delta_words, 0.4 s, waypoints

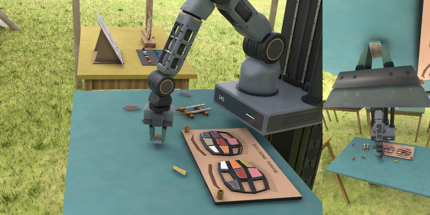R 21 604 1149, 0 100 0, 99 0 -11, 27. Base. Camera 1441, 2 40 92, 100 -5 0

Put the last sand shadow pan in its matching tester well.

R right 99 up 17 near 94 ccw 10 close 26 B500500500
